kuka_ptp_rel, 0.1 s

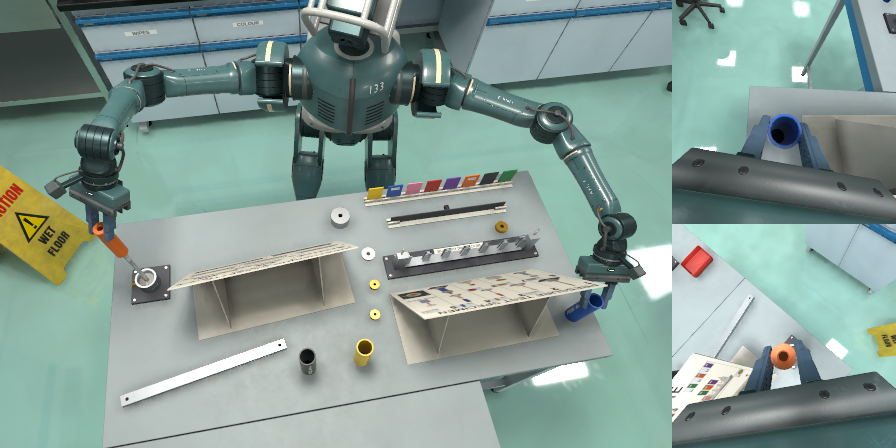R joints 122 64 -98 72 -99 88 30, 549 -523 318, 46 -21 -87, -41 -91 0, 29. L joints 100 68 -114 50 -60 46 -28, 583 631 108, 62 0 -78, 0 -100 0, 39. Torso joints 282. Base. Camera 974 -37 1170, -48 1 -88, -3 100 3

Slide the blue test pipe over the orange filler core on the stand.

R: PTP_REL {A1 -1.19, A2 0.94, A3 -0.17, A4 1.44, A5 -0.28, A6 -1.25, A7 0.80}
R: GRIP(0.0)
L: PTP_REL {A1 0.02, A2 -0.02, A3 -0.02, A4 0.02, A5 -0.04, A6 -0.01, A7 0.05}
L: GRIP(28.8)
